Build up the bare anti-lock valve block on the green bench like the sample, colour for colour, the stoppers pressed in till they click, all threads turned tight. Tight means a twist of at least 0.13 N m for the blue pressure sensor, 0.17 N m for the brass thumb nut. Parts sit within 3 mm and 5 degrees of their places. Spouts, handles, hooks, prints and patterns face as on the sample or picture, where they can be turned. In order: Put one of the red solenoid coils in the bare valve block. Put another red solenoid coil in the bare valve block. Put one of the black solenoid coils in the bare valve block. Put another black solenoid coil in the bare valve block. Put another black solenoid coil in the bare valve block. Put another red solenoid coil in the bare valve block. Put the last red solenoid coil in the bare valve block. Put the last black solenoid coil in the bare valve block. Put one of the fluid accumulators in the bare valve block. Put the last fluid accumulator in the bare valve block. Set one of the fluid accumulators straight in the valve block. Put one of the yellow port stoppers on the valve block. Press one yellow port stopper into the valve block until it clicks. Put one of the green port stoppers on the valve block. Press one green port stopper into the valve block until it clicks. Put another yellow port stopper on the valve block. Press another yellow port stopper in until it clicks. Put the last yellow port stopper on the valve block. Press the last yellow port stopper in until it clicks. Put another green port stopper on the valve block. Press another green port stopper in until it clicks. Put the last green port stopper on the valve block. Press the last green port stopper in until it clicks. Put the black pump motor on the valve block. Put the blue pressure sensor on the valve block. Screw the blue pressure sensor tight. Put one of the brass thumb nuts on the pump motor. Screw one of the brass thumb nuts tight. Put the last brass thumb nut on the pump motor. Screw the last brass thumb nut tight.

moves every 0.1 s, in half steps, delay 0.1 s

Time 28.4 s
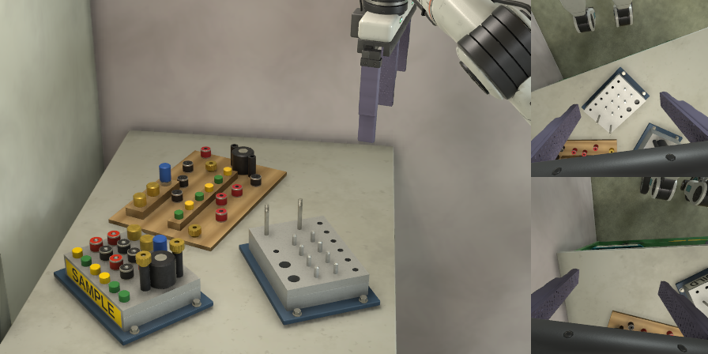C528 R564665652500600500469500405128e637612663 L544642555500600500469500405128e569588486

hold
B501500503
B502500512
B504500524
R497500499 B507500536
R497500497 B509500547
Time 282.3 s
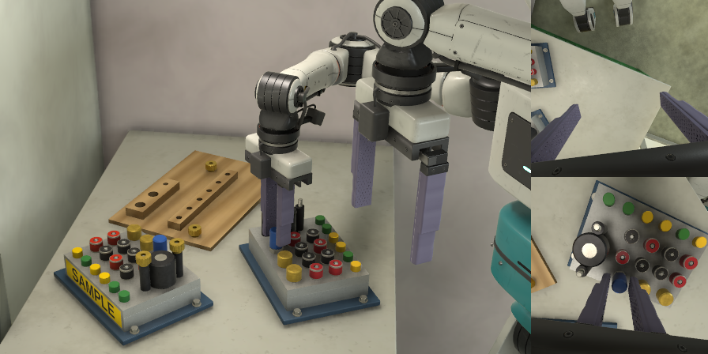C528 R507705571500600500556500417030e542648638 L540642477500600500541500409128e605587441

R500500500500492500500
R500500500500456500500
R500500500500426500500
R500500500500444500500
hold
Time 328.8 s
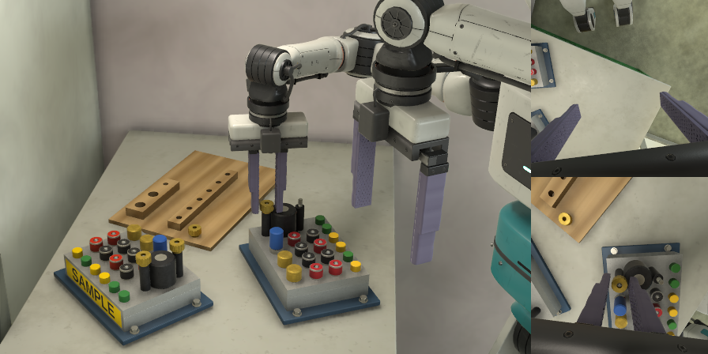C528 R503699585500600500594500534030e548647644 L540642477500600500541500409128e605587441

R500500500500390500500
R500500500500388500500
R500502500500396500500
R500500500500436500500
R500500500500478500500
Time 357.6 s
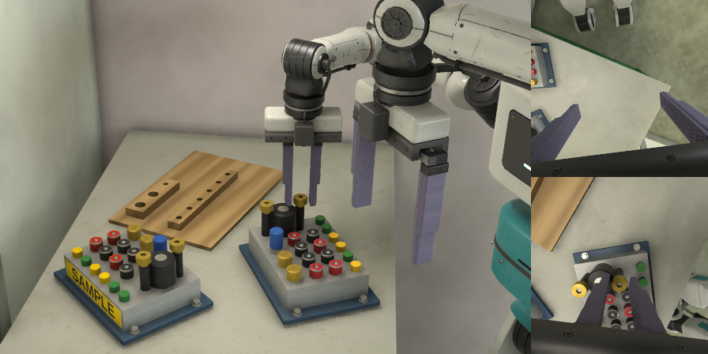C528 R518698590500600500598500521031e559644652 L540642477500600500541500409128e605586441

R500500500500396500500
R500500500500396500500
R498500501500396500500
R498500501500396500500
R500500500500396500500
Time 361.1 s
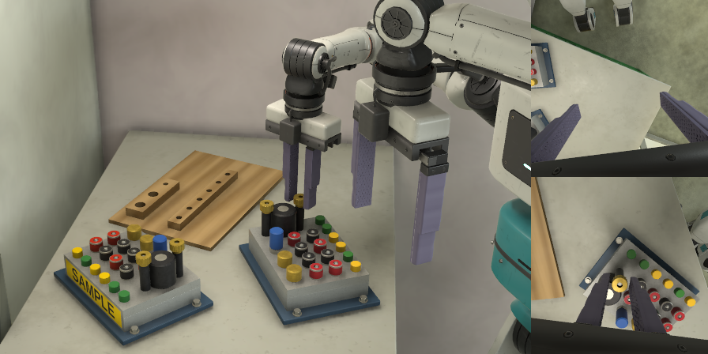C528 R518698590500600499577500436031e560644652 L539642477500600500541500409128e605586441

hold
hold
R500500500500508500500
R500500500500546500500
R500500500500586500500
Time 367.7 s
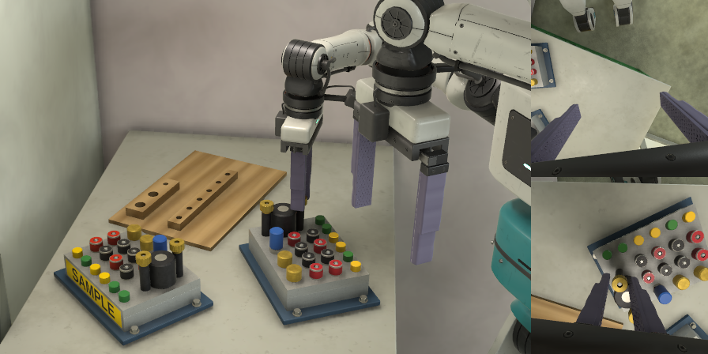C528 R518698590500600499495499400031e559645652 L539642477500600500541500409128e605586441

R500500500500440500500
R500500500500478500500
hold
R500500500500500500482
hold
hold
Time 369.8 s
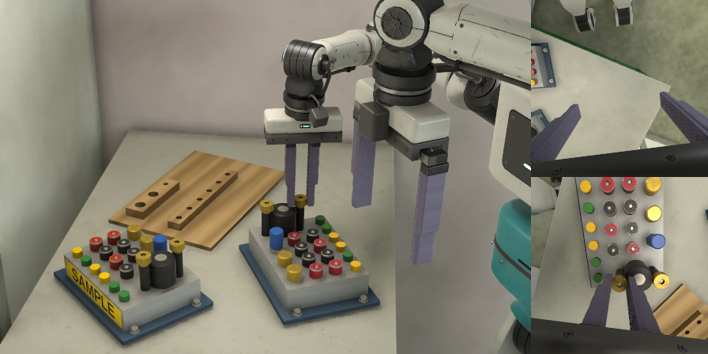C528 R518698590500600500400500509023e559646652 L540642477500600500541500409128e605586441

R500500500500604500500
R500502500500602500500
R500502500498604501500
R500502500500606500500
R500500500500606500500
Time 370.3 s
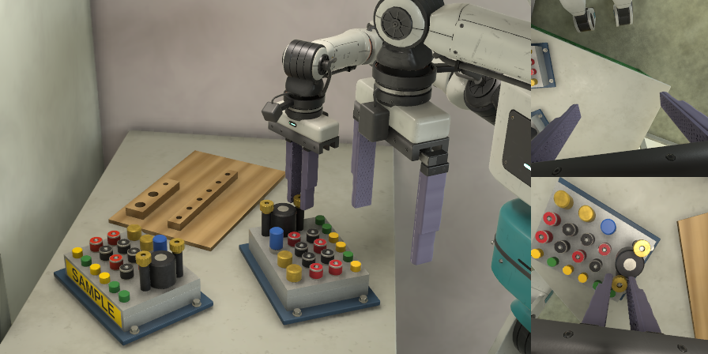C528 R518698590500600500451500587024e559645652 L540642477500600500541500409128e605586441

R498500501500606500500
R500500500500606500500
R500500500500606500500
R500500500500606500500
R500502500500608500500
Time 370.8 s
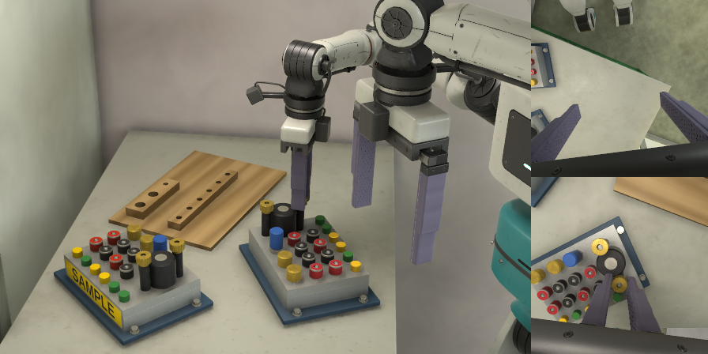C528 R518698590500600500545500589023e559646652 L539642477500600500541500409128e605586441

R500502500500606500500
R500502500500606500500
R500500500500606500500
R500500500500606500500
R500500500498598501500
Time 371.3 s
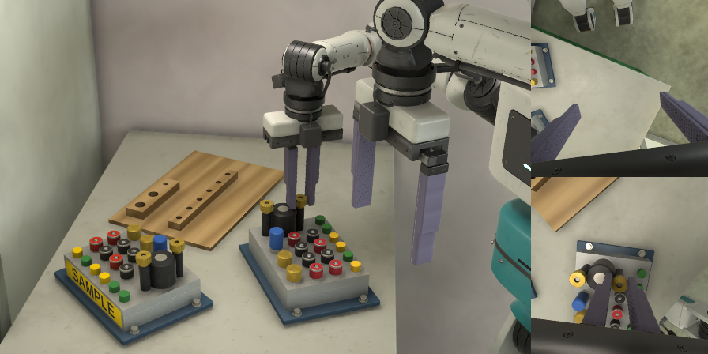C528 R518698590500600500599500513023e559646651 L539642477500600500541500409128e605586441

R500500500498564501500
hold
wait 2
R500500500500502500510
R500500500500502500508
hold
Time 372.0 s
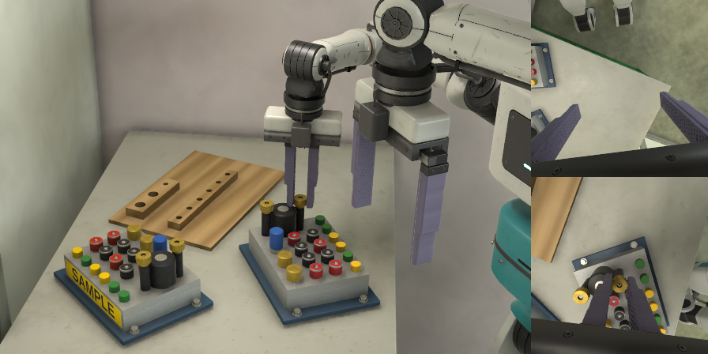C528 R518698590499600500599500486023e560645652 L539642477500600500541500409128e605586441

hold
hold
hold
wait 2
R501480502e489528492 Le500512504
R500458500500498500500e479534486
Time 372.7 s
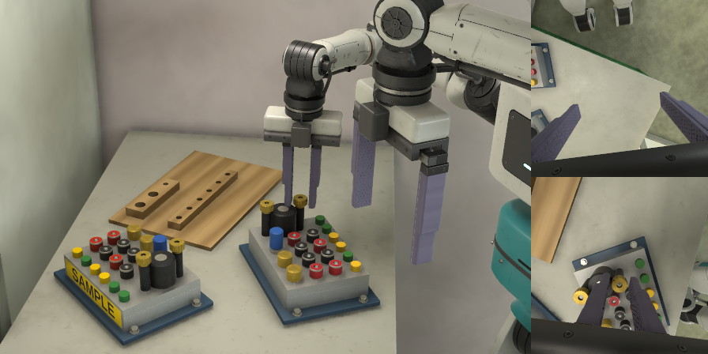C528 R518698590499600500599501485031e559647651 L540642477500600500541500409128e605587441

R499452498500492500500
R500452496500484500500
R503456496502482499500e475504484
R500458496502482499540e481480490
R500462491500482500540e488468495
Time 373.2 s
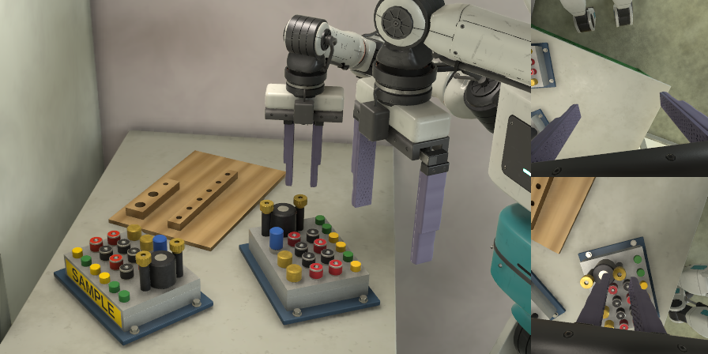C528 R518685590499600500600501496031e553649648 L539642477500600500541500409128e605588441

R500464491499484498540e491466496 Le501498497
R499464489499486498540e493466495 Le500502500
R501464488500486500540e493468495 Le500506500
R501464486500484500540e494466492
R499460482500482500540e489462488
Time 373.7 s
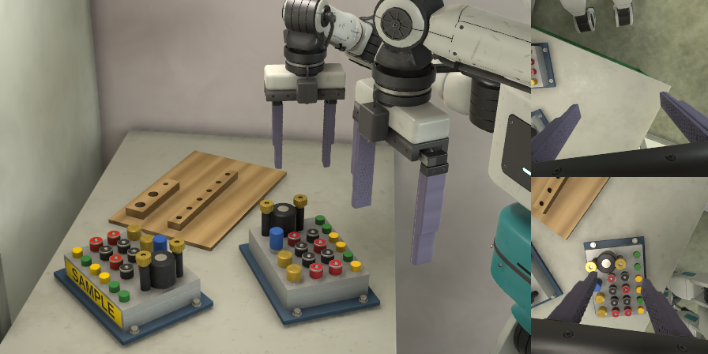C528 R518675587500600500599500512071e550640646 L540642477500600500540500409128e604588441

R499466485498486501540e493468490
R501484493500494500532
R502498499500498500500
hold
hold
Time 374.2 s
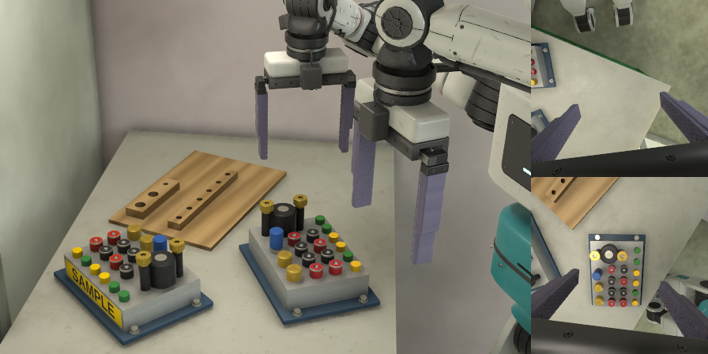C528 R518670584500600500598500520128e549636644 L539642477500600500541500409128e604588441

hold
hold
hold
hold
hold
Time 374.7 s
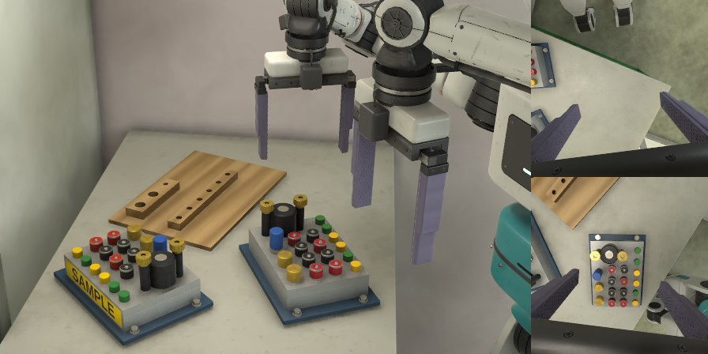C528 R518670584500600500598500520128e549636644 L539642477500600500541500409128e604588441

hold
hold
hold
hold
hold
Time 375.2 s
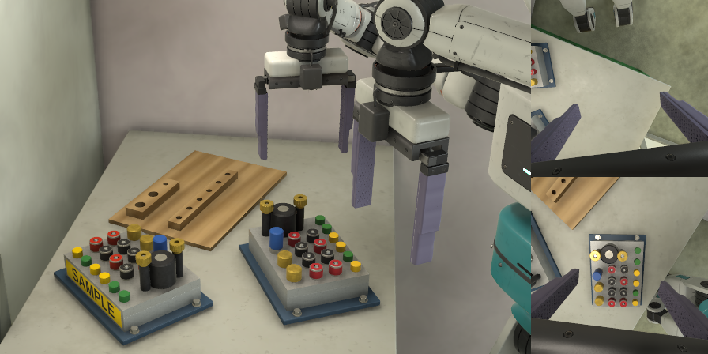C528 R518670584500600500598500520128e549636644 L540642477500600500541500409128e604588441

done
